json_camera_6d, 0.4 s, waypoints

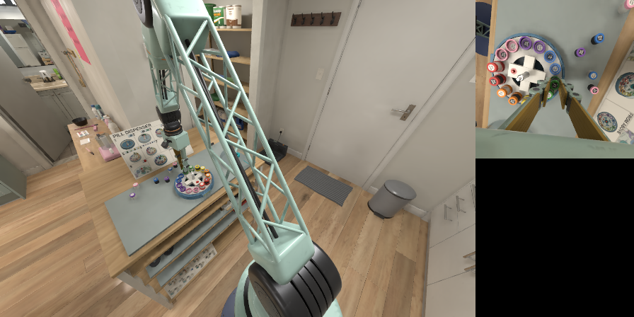R -323 49 954, 0 77 64, -80 -38 46, 25. Base. Camera 746, 0 -77 -64
{"arm": {"position": [-0.323, 0.049, 0.954], "rotation": [-0.594, 0.512, -0.620, -0.805, -0.377, 0.459], "gripper": 0.025}, "base": [0.000, 0.000, 0.000]}

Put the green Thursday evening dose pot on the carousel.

{"arm": {"position": [-0.323, 0.057, 0.960], "rotation": [-0.595, 0.513, -0.619, -0.804, -0.379, 0.459], "gripper": 0.020}, "base": [0.000, 0.000, 0.000]}
